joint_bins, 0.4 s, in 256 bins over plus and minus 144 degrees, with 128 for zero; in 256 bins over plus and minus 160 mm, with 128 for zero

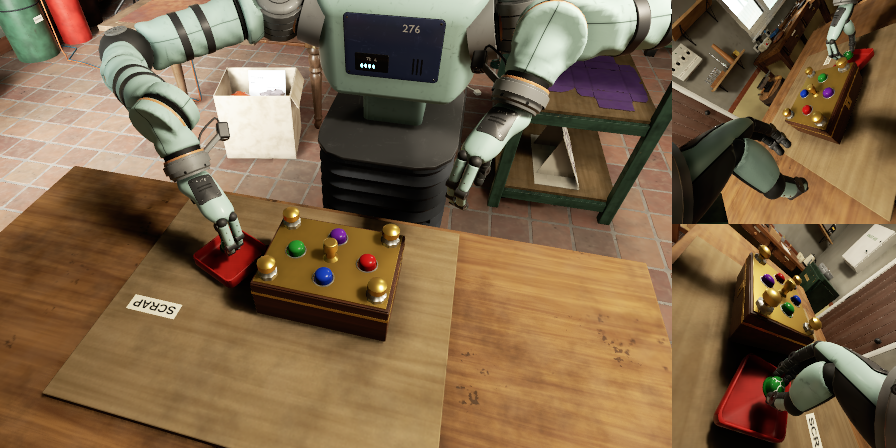R joints 68 67 -52 105 102 -67 19, 540 -173 62, 0 0 -100, 64 77 0, 17, tips 13 24 104, 21 53 105, 5 53 105. L joints 108 83 -82 128 102 -69 69, 466 168 174, 0 0 -100, -91 42 0, 42, tips 13 -12 104, 21 -66 105, 5 -66 105. Torso joints 211. Base. Camera 946 119 558, -68 -20 -70, -26 97 -2

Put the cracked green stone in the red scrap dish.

128 128 128 128 128 128 128 7 128 128 128 128 128 128 128 128 128 128 128 128 128 128 128 128 135 128 128 128 128 128 128 128 128 128 128 128 128 128
